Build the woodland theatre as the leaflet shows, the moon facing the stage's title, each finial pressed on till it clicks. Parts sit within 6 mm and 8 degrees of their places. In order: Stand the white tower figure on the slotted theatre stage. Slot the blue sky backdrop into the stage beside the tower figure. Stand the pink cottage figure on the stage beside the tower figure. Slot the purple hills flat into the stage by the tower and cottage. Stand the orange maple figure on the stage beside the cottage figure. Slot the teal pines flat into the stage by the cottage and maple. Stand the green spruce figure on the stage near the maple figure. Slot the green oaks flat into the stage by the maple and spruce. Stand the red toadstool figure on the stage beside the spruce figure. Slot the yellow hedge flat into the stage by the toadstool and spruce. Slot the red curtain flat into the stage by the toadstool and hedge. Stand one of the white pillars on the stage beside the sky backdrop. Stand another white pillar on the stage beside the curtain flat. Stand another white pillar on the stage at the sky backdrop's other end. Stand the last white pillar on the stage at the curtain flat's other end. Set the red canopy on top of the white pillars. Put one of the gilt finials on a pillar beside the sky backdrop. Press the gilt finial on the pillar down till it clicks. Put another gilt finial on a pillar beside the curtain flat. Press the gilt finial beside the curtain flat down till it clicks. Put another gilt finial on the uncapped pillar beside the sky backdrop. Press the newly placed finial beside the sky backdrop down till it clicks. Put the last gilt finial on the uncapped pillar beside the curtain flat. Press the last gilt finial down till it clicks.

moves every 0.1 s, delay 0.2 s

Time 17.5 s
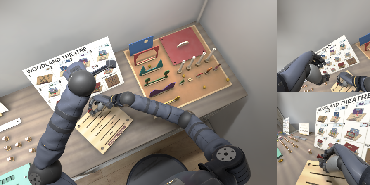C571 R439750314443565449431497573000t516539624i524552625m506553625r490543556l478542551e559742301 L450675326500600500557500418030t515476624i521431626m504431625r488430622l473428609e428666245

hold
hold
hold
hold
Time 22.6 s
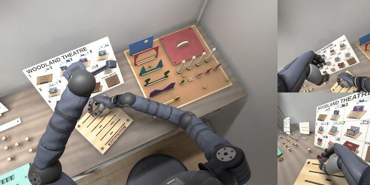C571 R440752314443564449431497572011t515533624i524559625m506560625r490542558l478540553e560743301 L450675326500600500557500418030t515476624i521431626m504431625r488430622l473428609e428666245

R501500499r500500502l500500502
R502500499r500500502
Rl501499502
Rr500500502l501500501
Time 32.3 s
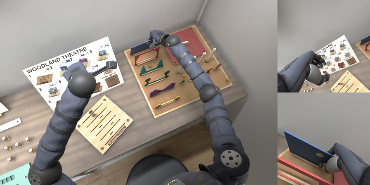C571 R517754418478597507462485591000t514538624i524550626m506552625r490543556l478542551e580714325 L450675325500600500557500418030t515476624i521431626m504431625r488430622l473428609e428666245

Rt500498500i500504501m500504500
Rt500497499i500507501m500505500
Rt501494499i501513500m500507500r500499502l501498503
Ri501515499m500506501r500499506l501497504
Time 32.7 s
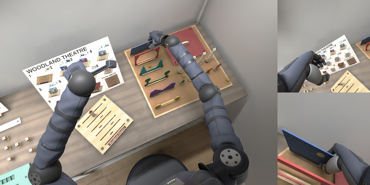C571 R517756418478597506462486591002t514535625i523551626m506554625r490542556l478542551e580715325 L450675326500600500557500418030t515476624i521431626m504431625r488430622l473428609e428666245

Rt501497501i501511500l500499504
Ri500502499l500499503
Rt500501500m501501500r500500502
Rt500502500r500500502l501500502
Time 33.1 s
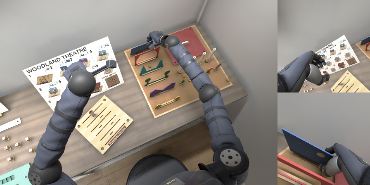C571 R517756418479597506462486591018t515529624i524565626m506561625r490541561l478540555e580715325 L450675326500600500557500418030t515476624i521431626m504431625r488430622l473428609e428666245

Rt500507500i500495500m500496500r500499504l501499504
Rt500505500i500495500m500495500
Rt500506500i500495500m500495500
R500500500t500506500i500494500m500495500r500500501l500500501
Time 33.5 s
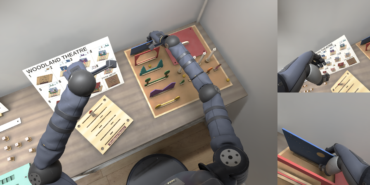C571 R517756418479597506462486591011t515533625i524560626m506560625r490540564l479539558e580714325 L450675326500600500557500418030t515476624i521431626m504431625r488430622l473428609e428666245

Ri500495500m500495500
Rt500499500i500499500m500495500
Rt500505498i499497498m500499499
Rt501513495i498493497m500497497r500501498l501501498
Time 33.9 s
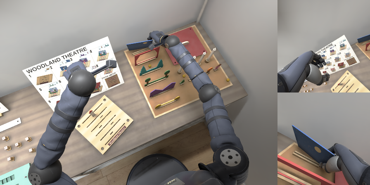C571 R517756418478597506462486591001t515538625i524556626m506553626r490540566l478539560e580714325 L450675326500600500557500418030t515476624i521431626m504431625r488430622l473428609e428666245

Rt502521492i498490496m499494496r500500497
Rt502520492i498490496m499493496l501501497
Rm499492496r500500497l501500497
Rr500500497
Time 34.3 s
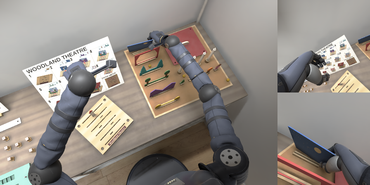C571 R517756418478597506462486591000t515540624i524554625m506553624r490541565l479539558e580714325 L450675326500600500557500418030t515476624i521431626m504431625r488430622l473428609e428666245

R500499500r500500497l500500498
R500494500r500500497l500500498
R500489500
R500487500t502518493r500501497l500501498
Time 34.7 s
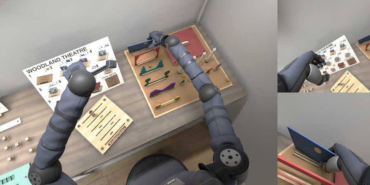C571 R517756418478597506462486591000t515540624i524554625m506553624r490540561l479539555e580714325 L450675326500600500557500418030t515476624i521431626m504431625r488430622l473428609e428666245

R501488499
R501492499
R500497500i498490496r500501498l500501498
hold
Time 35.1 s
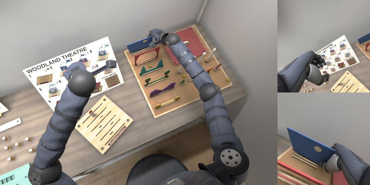C571 R517751418479597506462486591000t515541624i524554625m506553624r490541558l478540553e581713326 L450675326500600500557500418030t515476624i521431626m504431625r488430622l473428609e428666245

hold
Rr499501499
hold
R500500500
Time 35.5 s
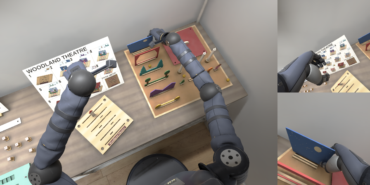C571 R517751418479597506462486591000t515541624i524554625m506553625r490542556l478541551e581713326 L450675326500600500557500418030t515476624i521431626m504431625r488430622l473428609e428666245

R500501500
hold
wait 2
R501493499
R501485500
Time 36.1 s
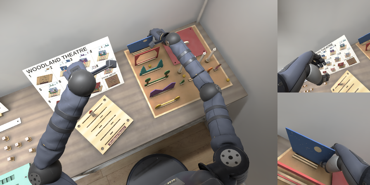C571 R517751418479597506462486591000t515541624i524554625m506553625r489542556l478541551e581713326 L450675326500600500557500418030t515476624i521431626m504431625r488430622l473428609e428666245

R500473500500499501500
R499462500499498501500
R500453500499497500500
R500449500499497500500
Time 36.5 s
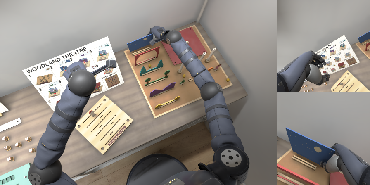C571 R517745418478597506461486591000t515541624i524554625m506553625r489542556l478541551e581711327 L450675326500600500557500418030t515476624i521431626m504431625r488430622l473428609e428666245

R500448498499497501500
R498450494498497501500e499476506
R493458482498496500500e503484504
R487469470498496500500e508496500
